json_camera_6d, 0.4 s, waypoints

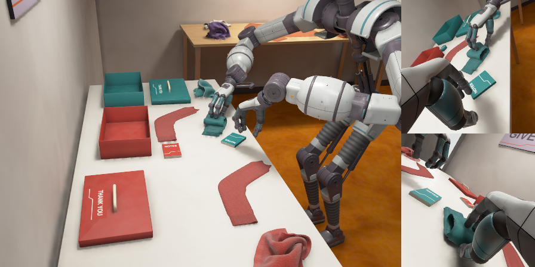R 84 -86 1776, -27 96 7, -48 -7 -88, 39, tips 21 30 153, 30 89 154, 6 90 154. L 196 -15 1499, -3 88 47, 72 34 -60, 41, tips 21 -28 154, 30 -88 155, 6 -89 155. Base. Camera 789, 2 -88 -47
{"right": {"position": [0.084, -0.086, 1.776], "rotation": [0.836, 0.273, -0.475, -0.476, -0.066, -0.877], "gripper": 0.039, "thumb": [0.021, 0.030, 0.153], "index": [0.030, 0.089, 0.154], "middle": [0.006, 0.090, 0.154]}, "left": {"position": [0.196, -0.015, 1.499], "rotation": [0.689, -0.324, 0.648, 0.724, 0.343, -0.598], "gripper": 0.041, "thumb": [0.021, -0.028, 0.154], "index": [0.030, -0.088, 0.155], "middle": [0.006, -0.089, 0.155]}, "base": [0.000, 0.000, 0.000]}

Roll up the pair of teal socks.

{"right": {"position": [0.082, -0.081, 1.776], "rotation": [0.836, 0.274, -0.475, -0.481, -0.050, -0.875], "gripper": 0.022, "thumb": [0.023, 0.040, 0.151], "index": [0.030, 0.080, 0.154], "middle": [0.006, 0.084, 0.153]}, "left": {"position": [0.196, -0.015, 1.499], "rotation": [0.690, -0.324, 0.647, 0.723, 0.343, -0.599], "gripper": 0.041, "thumb": [0.021, -0.028, 0.154], "index": [0.030, -0.088, 0.155], "middle": [0.006, -0.089, 0.155]}, "base": [0.000, 0.000, 0.000]}
